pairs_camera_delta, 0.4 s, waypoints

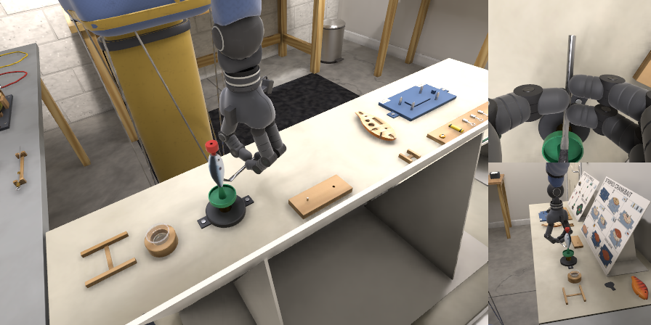R 16 -1 619, 9 75 66, 77 36 -52, 0, tips 0 -12 158, 15 9 160, -15 8 160. Base. Camera 484, -10 -74 -66

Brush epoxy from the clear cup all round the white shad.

position x=-19 y=-21 z=+2 rotation rx=-1.3 ry=-10.0 rz=-9.1 grip=+1 thumb thumb_x=+0 thumb_y=+7 thumb_z=-4 index index_x=+0 index_y=-7 index_z=-4 middle middle_x=+0 middle_y=-7 middle_z=-4 | base forward=+0 left=+0 turn_left=+0.0
